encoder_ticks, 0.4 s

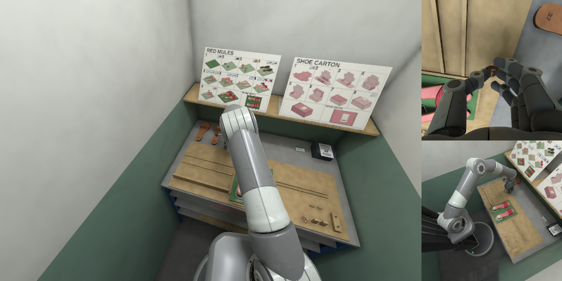R joints -25 61 -21 74 9 57 -17, 716 146 886, 2 0 -100, 100 0 2, 13, tips 0 -16 175, 30 12 177, 0 20 179, -30 9 177. Torso joints 843. Base. Camera 18 169 1712, 67 10 -73, 15 -99 0
1759,2737,1805,2888,2153,2701,1855,13,0,-16,175,30,12,177,0,20,179,-30,9,177,843,0,0,2048

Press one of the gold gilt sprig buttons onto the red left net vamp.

1813,2575,1848,3150,2150,2555,1620,0,0,-10,173,30,12,177,0,13,177,-30,9,176,843,0,0,2048
